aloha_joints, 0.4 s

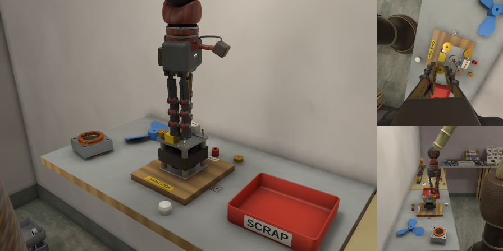R joints -13 16 39 91 0 34 -110, 552 125 151, -1 0 -100, 84 55 -1, 22. Torso joints 313. Camera 171 -415 422, 54 75 -38, 80 -59 -1
[-0.232, 0.281, 0.683, 1.592, 0.005, 0.586, -1.922, 0.17, 0.313]

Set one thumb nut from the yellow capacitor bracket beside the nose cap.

[-0.250, 0.199, 0.699, 1.674, 0.004, 0.570, -1.904, 0.11, 0.313]
